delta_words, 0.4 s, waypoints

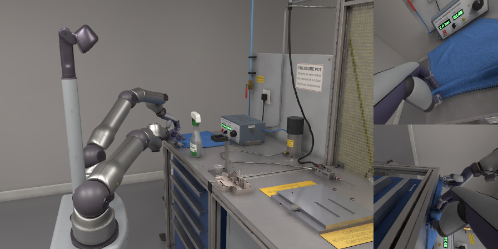R -35 527 1789, 79 54 28, -26 -13 96, 12, tips 17 42 134, 24 71 137, 6 71 137, -13 69 134. L -93 527 1992, 2 100 1, -84 2 -54, 8, tips 18 -43 134, 24 -66 136, 5 -69 136, -13 -68 134. Camera 1443, 0 23 97, 100 1 0

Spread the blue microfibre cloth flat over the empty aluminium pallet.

R right 1 down 8 tipnear 1 close 8t500504500i500493500m500496500r500497500 L right 1 down 4 near 3 tipaway 0 close 8t499495499i500504499m500504500r500504500
